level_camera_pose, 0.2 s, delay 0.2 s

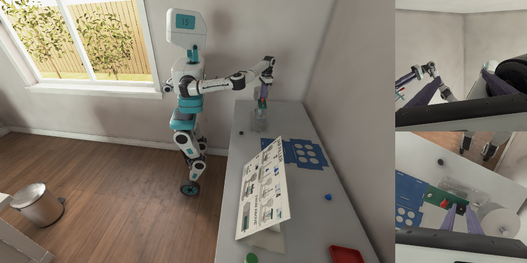R 436 608 1184, 0 100 0, -4 0 100, 28. L 71 495 1466, 39 -77 -50, -76 -58 29, 128. Base. Camera 823, -3 60 80, 100 6 0
R609652546500600500496500600028 L518624616539423450424442529128 B500500500

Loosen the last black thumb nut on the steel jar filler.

R609652546500600500469500595043
